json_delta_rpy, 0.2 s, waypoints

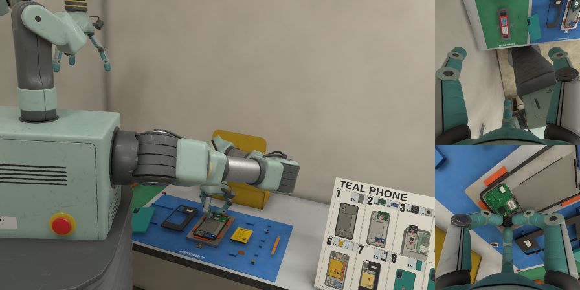R 449 -381 17, 0 0 -100, -9 100 0, 19, tips 0 -18 133, 16 8 132, -15 9 132. L 466 46 494, 0 0 -100, 0 -100 0, 142, tips 0 82 147, 71 -41 147, -71 -41 147. Base. Camera -669 -278 666, 94 -9 -33, -7 -100 7

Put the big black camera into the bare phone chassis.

{"right": {"position": {"x": -0.4, "y": -0.8, "z": 2.3}, "thumb": {"thumb_x": 0.0, "thumb_y": 0.0, "thumb_z": 0.2}, "index": {"index_x": 0.3, "index_y": 0.4, "index_z": 0.0}, "middle": {"middle_x": -0.4, "middle_y": 0.2, "middle_z": 0.0}}, "left": {"position": {"x": 0.1, "y": -0.1, "z": -0.1}}}
